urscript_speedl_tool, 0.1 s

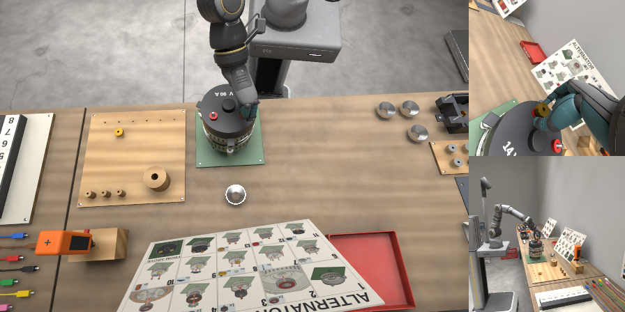R 28 482 289, -1 100 2, 36 2 -93, 18, tips 12 18 104, 13 61 105, 6 36 62. Base. Camera 674, 1 94 35, 100 -1 0

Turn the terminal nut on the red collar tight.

speedl(in_tool([0.000, 0.000, 0.000, -0.03, -0.01, -1.52]), a=5)
rq_move(208)
set_thumb([-0.002, 0.027, -0.001])
set_index([0.000, -0.020, 0.000])
set_middle([0.000, 0.000, 0.000])
set_base([0.000, 0.000, 0.00])
